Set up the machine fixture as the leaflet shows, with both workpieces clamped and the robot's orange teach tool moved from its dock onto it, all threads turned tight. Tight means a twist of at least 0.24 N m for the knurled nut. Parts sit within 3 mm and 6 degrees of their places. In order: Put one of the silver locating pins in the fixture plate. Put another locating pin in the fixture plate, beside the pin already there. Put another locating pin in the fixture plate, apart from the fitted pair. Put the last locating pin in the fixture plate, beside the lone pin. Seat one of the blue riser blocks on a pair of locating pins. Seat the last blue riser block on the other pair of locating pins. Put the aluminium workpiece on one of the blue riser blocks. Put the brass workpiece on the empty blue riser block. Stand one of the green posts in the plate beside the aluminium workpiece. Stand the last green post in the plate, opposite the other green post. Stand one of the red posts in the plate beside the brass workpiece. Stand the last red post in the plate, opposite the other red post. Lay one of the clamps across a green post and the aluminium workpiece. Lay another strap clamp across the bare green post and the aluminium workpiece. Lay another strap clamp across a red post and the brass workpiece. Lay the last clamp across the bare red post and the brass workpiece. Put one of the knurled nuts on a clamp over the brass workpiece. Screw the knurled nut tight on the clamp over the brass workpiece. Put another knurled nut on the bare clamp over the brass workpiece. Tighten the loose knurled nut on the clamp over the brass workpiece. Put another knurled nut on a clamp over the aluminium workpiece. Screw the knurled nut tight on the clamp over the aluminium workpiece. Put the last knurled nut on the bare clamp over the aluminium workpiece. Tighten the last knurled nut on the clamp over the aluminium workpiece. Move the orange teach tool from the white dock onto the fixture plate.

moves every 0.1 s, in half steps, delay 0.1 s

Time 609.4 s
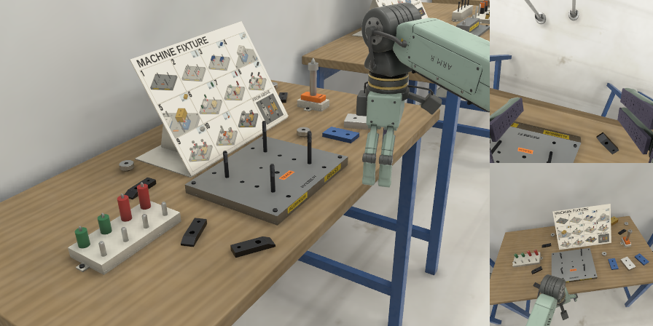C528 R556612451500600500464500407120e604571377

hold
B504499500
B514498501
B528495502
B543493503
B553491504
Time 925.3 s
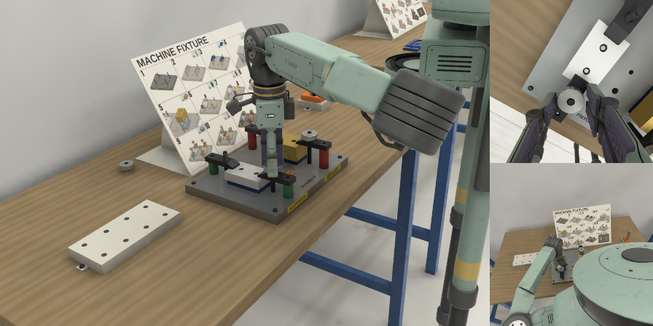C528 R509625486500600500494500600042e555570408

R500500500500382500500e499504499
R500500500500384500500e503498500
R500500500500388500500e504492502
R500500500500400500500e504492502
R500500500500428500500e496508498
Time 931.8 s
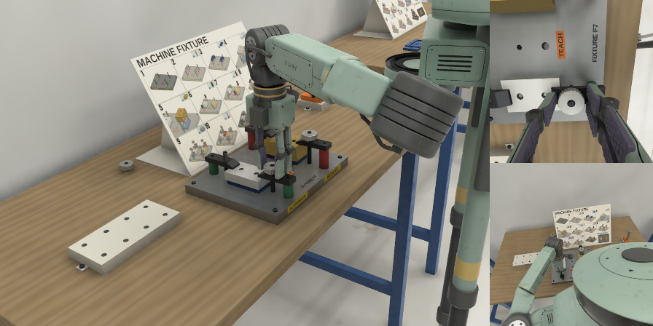C528 R509625486500600500583500444042e554570408

R500500500500386500500e499504499
R500500500500390500500e496510498
R500500500500388500500e501500499
R500500500500388500500e501500499
R500500500499388501500e499502499
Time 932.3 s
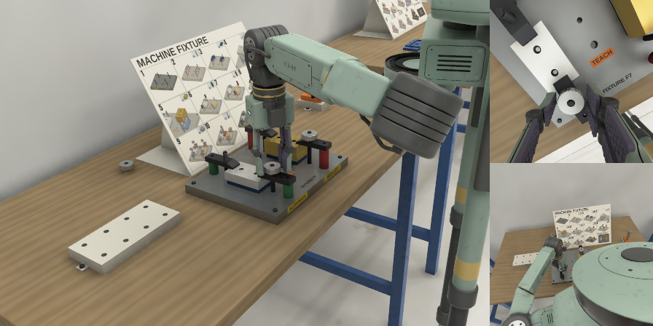C528 R509625486500600500592500540042e554570408

R500500500500386500500e501498501
R500500500500388500500e501498501
R500500500500386500500e500500500
R500500500500388500500e501496501
R500500500500388500500e500498500
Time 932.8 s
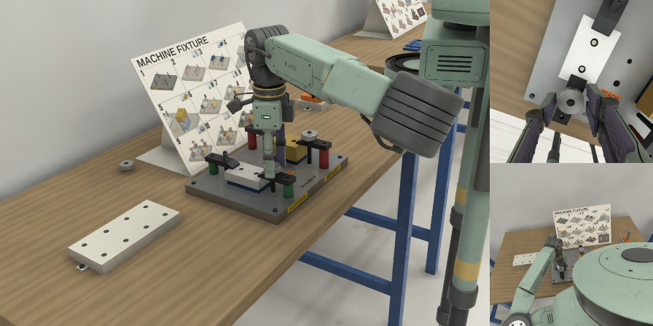C528 R509625486500600500514500599042e555570408

R500500500500388500500e499502499
R500500500500388500500e499504499
R500500500500388500500e499506499
R500500500500386500500e500500500
R500500500500388500500e504492502
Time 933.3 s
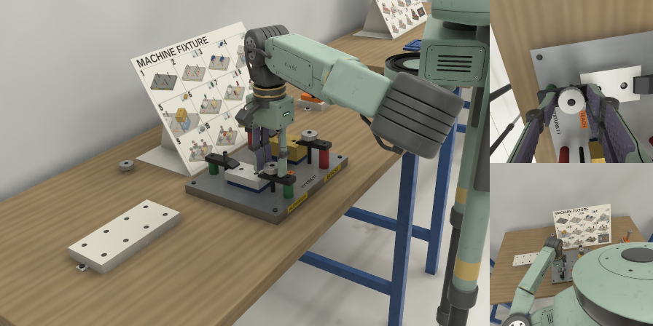C528 R509626486500600500423500564042e555570408

R500500500500394500500e510482504
R500500500500402500500e506490503
R500500500500428500500
R500500500500464500500e501496501
hold
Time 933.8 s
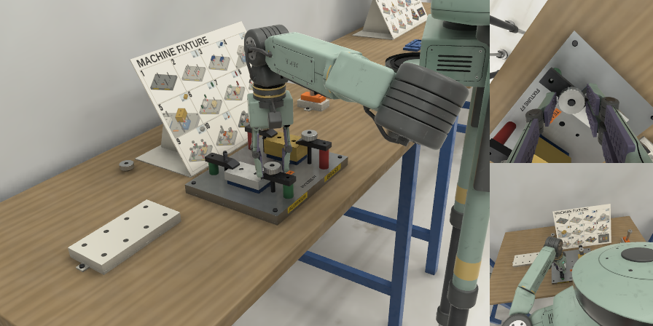C528 R509626486500600500401500490042e556567409

hold
R500500500500502500460
R500500500500500500460
R500500500500500500460
hold
